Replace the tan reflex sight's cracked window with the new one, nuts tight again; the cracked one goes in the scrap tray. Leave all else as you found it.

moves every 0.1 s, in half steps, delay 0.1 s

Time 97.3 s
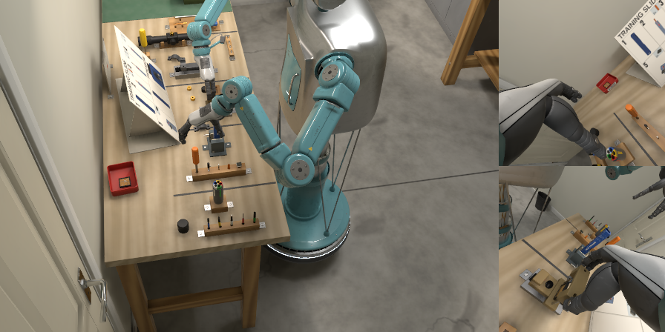C550 R464852631501600500519499402065t515505624i524585625m507586625e487786716 L467805532500600500598500518096t515512623i521394624m504394625e535796493

R500528500i500492500
R500538500
R500544500
R500542500
R500532500t500515500m499493499
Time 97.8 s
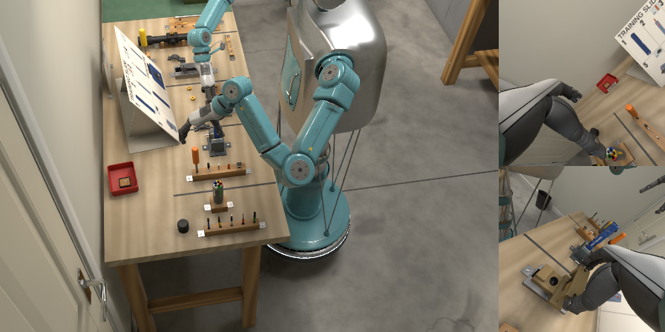C550 R464861631501600500519500402065t515505624i524585626m507586626e487791714 L467805532500600500598500518096t515512623i521394624m504394625e535796493

R500522500
hold
R500504500t501518499i499491499m500492498
Rt501521498i499489499m500491498
hold
Rt501519499i499490500
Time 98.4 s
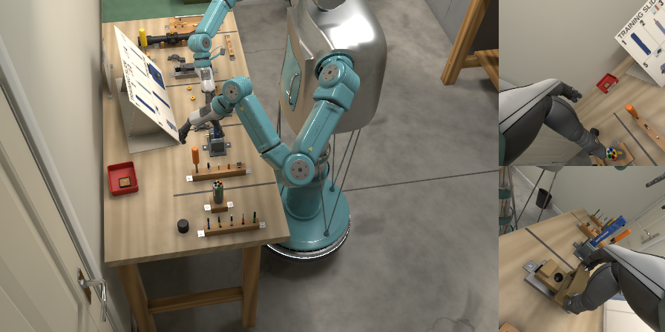C550 R464865631501600500519500402067t515504625i524586625m506586626e487793713 L467805532500600500598500518096t515512623i521394624m504394625e535796493

Rt500509500i500495500m500496500
Rt500500501i500499500m500500501
Rt500499500i500501500m500501500
Rt500499500i500502500m500502500
Rt500499500i500502500
Rt500498500i500503500m500503500
Rt500493500i500508500m500508500
Rt500495500
Rt500498500
hold
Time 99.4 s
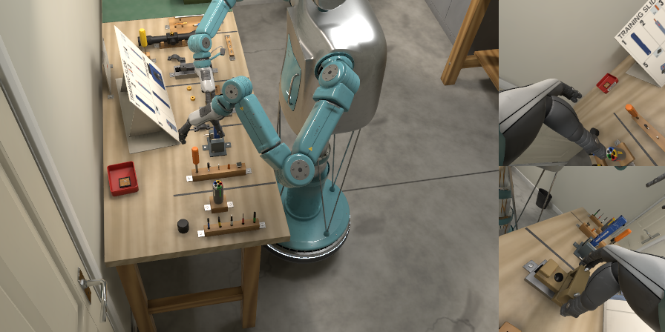C550 R464865631501600500519500402082t515498624i524595625m506595625e487793713 L467805532500600500598500518096t515512623i521394624m504394625e535796493

hold
R500496500
R500488500
R500474500
R500466500
R500462500
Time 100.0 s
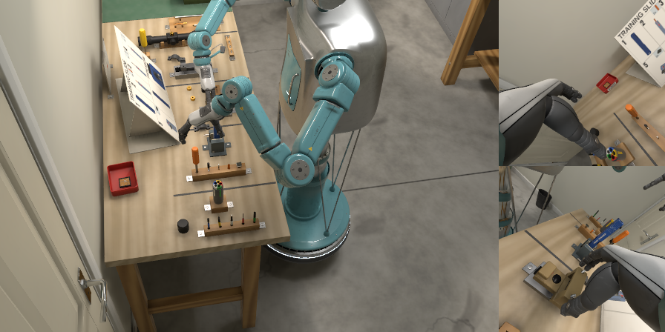C550 R464861631501600500519500402082t515498624i524595625m506595625e487791714 L467805532500600500598500518096t515512623i521394624m504394625e535796493

R500470500
R500486500e496486501
hold
hold
hold
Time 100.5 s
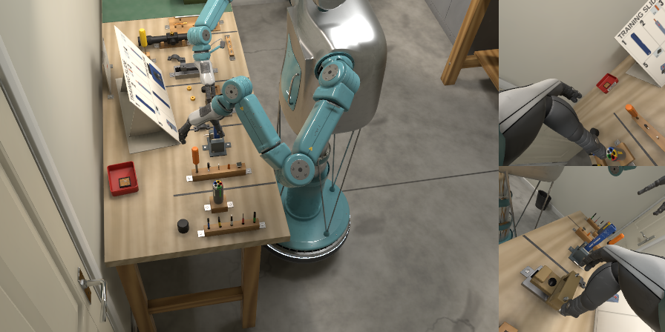C550 R464857631501600500519500402082t515498624i524595625m506595625e487788715 L467805532500600500598500518096t515512623i521394624m504394625e535796493

hold
hold
hold
R502500499
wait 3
R498484501500502500500t500505500i500494500m500495500
R493468509501510502500t500511500i500489500m500489500
R472468540501542502500t500511500i500488500m500488500
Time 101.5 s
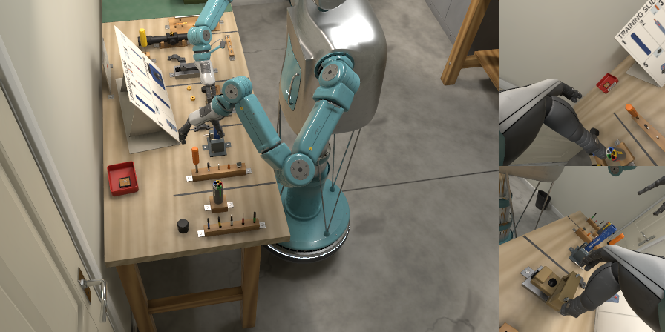C550 R464855631501600500518500402077t515501625i524592625m506593625e487787716 L467805532500600500598500518096t515512623i521394624m504394625e535796493

R449480571501578502500t500511500i500488500m500488500
R434492591500600500500t500510500i500495500m500494500
R432502596500606500500t500503500i500495500m500495500
R433520593500604500500t500503500i500497500m500496500
R438542583500594500500t500498500i500499500m500499500
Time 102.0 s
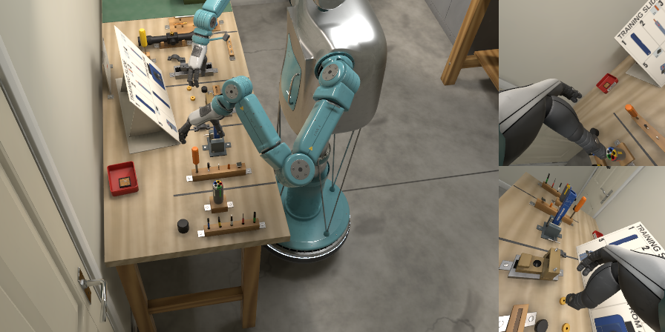C550 R450852651500600501445501416050t515514625i524579625m506579626e499783730 L467805532500600500598500518096t515512623i521394624m504394625e535796493

R453572561500570500500t501513498i499494499m500494498
R473592537500544500500t500501500i500499500m500499500
R486582520500526500500t500509499i500495499m500495499
R491556512501516502500t499497501i500502501m500501501
R496528508i500501500e498510494
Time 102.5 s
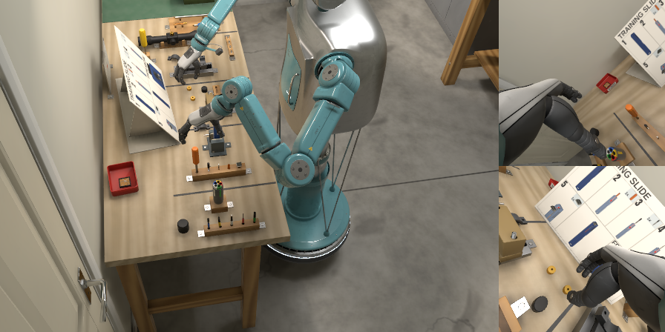C550 R441870663501600500413501451038t516521624i524574625m506574625e501792728 L467805532500600500598500518096t515512623i521394624m504394625e535796493

hold
R500500500t500498500
Rm500501500
hold
R500508500t500507500i500495500m500494500
R500524500t500513500i500489500m500488500
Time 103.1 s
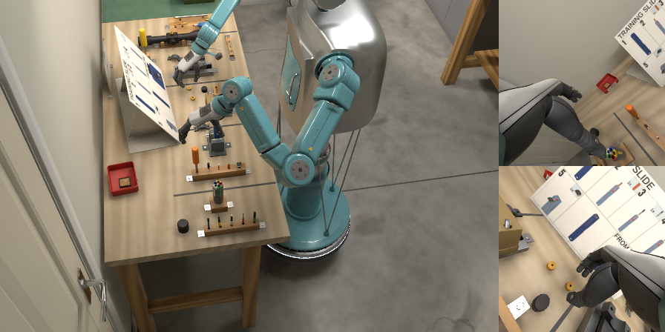C550 R440872664500600500412500453044t515517625i524576625m506576625e501792728 L467805532500600500598500518096t515512623i521394624m504394625e535796493

R500536500i500489500m500488500
R500538500t500510500i500489500
R500528500t501512497i499495499m500494498
R502514499t500501500i500499500m500498500
Rt500504498i500498499m500497499
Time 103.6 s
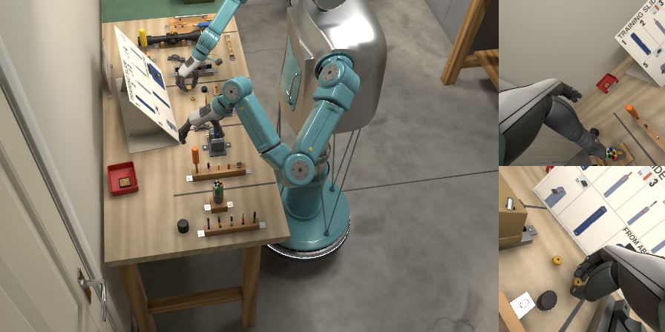C550 R441880664500600500412500453014t515533624i523562625m506563625e501796726 L467805532500600500598500518096t515512623i521394624m504394625e535796493

Rt502520493i499489497m499490496
Rt505537482i497481493m499482491
Rt506541477i496479491m499479489
Rt505538479m499480490
Rt504533482i497481492m501483491
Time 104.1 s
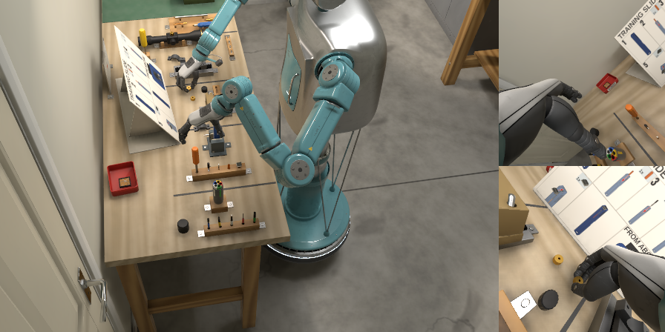C550 R441880663500600500412500453008t516537623i522562625m502559624e501796726 L467805532500600500598500518096t515512623i521394624m504394625e535796493

Rt501528486m505488494
R500498500t498523490i500483495m504491496
R500484500t494520491i498485495m501493497
R500464500500498500500t493515494i498488496m500495498
R504432492500484500500t494510496i498491497m500496498
